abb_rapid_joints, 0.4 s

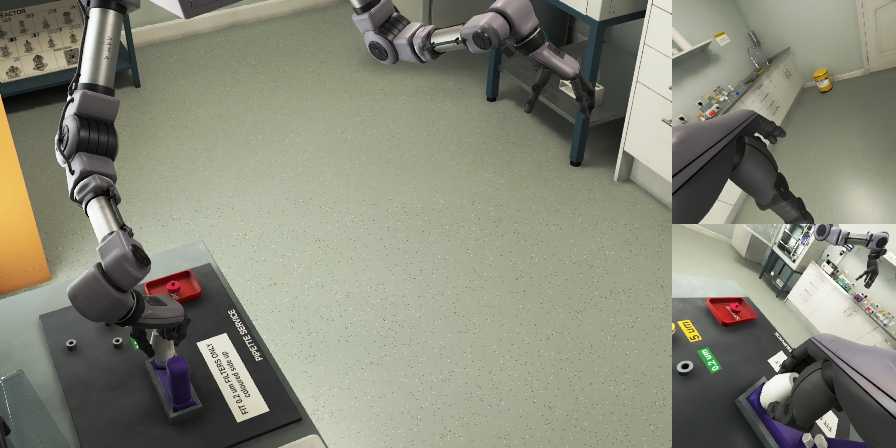R joints 21 33 59 65 -98 -110, 420 -457 866, 0 0 -100, -9 100 0, 32, tips 16 23 124, 23 70 125, 5 69 125, -12 43 55, -28 40 51. L joints 19 20 99 3 -78 33, 577 429 1061, 13 -4 -99, -86 -50 -9, 96, tips 15 12 123, 26 -105 124, 5 -106 125, -16 -106 122, -40 -102 103. Torso joints 585. Base. Camera 1515 -968 1990, -61 52 -60, 66 75 -2
T_ROB_R: MoveAbsJ [21.1,33.2,59.3,65.5,-98.4,-110.1], vmax, fine, tool0;
T_ROB_R: g_MoveTo 32.0;
T_ROB_R: Set_thumb [15.9,22.7,124.0];
T_ROB_R: Set_index [22.5,70.0,125.0];
T_ROB_R: Set_middle [5.0,69.3,124.9];
T_ROB_R: Set_ring [-11.8,42.9,55.4];
T_ROB_R: Set_little [-27.8,40.3,51.0];
T_ROB_L: MoveAbsJ [18.5,20.5,98.9,3.4,-78.1,32.6], vmax, fine, tool0;
T_ROB_L: g_MoveTo 96.0;
T_ROB_L: Set_thumb [15.0,12.0,123.1];
T_ROB_L: Set_index [25.9,-105.4,124.4];
T_ROB_L: Set_middle [5.0,-106.2,125.3];
T_ROB_L: Set_ring [-16.1,-106.3,121.7];
T_ROB_L: Set_little [-39.7,-102.0,103.2];
Set_torso [585.1];
Set_base [0.0,0.0,0.0];

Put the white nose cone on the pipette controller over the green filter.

T_ROB_R: MoveAbsJ [22.0,32.5,56.7,64.3,-97.6,-111.9], vmax, fine, tool0;
T_ROB_R: g_MoveTo 17.2;
T_ROB_R: Set_thumb [21.3,64.9,105.9];
T_ROB_R: Set_index [20.6,47.4,117.3];
T_ROB_R: Set_middle [5.0,48.1,116.0];
T_ROB_R: Set_ring [-11.6,42.4,55.8];
T_ROB_R: Set_little [-27.6,40.4,51.0];
Set_base [0.0,-0.1,0.0];
